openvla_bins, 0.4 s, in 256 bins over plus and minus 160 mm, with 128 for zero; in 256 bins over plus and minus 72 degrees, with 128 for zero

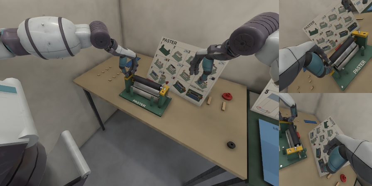R 273 -81 546, -1 70 71, -7 -71 70, 48, tips 21 24 153, 34 92 155, 9 92 155. L -62 -124 678, 0 70 71, -78 45 -44, 21, tips 33 -37 152, 33 -81 154, 6 -76 154. Base. Head 47 45. Camera 1348, 0 -71 -71

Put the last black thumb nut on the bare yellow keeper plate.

82 195 155 127 151 151 102 128 128 128 128 128 128 128 128 128 128 126 125 128 128 128 93 121 135 129 128 122 128 129 119 129 128 128 128 128 128
